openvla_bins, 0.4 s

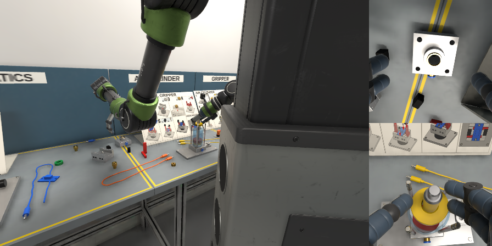R 70 -8 815, -35 44 83, 82 -28 49, 35, tips 0 -28 145, 12 23 146, -12 25 147. L -343 29 888, -2 96 28, 70 -19 69, 88, tips 0 53 146, 12 -52 147, -12 -52 147. Base. Camera 388, 3 -96 -29

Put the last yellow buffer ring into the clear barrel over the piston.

128 129 128 128 128 128 40 128 128 128 128 128 128 128 128 128 128 128 128 128 128 128 177 128 128 128 128 128 128 128 128 128 128 128 128
